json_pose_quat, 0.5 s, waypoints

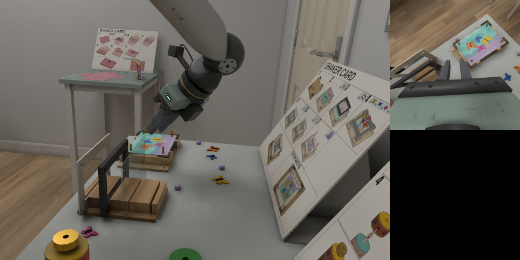R 443 -358 119, 25 60 -76, 87 -48 -9, 23. Base. Camera -217 -504 342, 94 9 -32, 11 -99 5
{"arm": {"position": [0.443, -0.358, 0.119], "rotation": [0.212, -0.815, -0.464, -0.276], "gripper": 0.023}, "base": [0.000, 0.000, 0.000]}

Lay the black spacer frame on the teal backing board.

{"arm": {"position": [0.373, -0.330, 0.154], "rotation": [0.108, -0.940, -0.239, -0.218], "gripper": 0.026}}
